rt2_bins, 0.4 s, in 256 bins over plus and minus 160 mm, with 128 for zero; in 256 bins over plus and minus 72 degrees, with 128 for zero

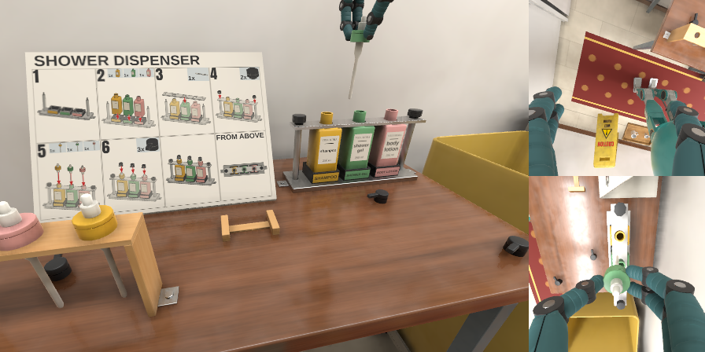R 550 -415 300, 1 1 -100, 97 -24 1, 25, tips 0 -23 145, 12 19 146, -12 19 146. L 343 379 352, 0 0 -100, 0 -100 0, 126, tips 0 75 145, 12 -74 147, -12 -74 147. Base. Head -27 27. Camera 190 -42 265, 79 -40 -45, -45 -89 0

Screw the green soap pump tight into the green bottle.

0 127 106 120 129 128 130 235 128 128 128 128 128 128 128 128 128 128 128 128 128 128 128 0 128 128 128 128 128 128 128 128 128 128 128 128 128 128
